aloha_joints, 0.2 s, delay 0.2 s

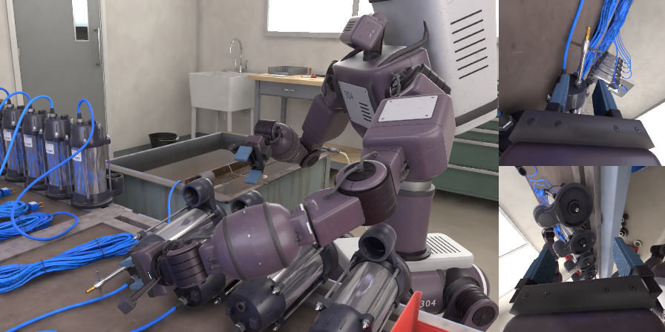R joints 26 35 -21 137 -142 62 92, 522 -88 182, 50 66 -56, -39 -40 -83, 94. L joints 64 58 -53 57 -26 35 4, 833 348 98, 60 -68 -42, 37 -23 90, 41. Torso joints 142. Camera 768 1205 573, -19 -94 -28, -98 18 3
[1.112, 1.016, -0.928, 0.994, -0.461, 0.617, 0.069, 0.43, 0.446, 0.618, -0.369, 2.382, -2.478, 1.080, 1.607, 1.00, 0.142]

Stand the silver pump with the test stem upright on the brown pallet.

[1.174, 0.938, -0.981, 0.882, -0.501, 0.603, 0.101, 0.43, 0.455, 0.577, -0.399, 2.340, -2.536, 1.057, 1.590, 1.00, 0.142]
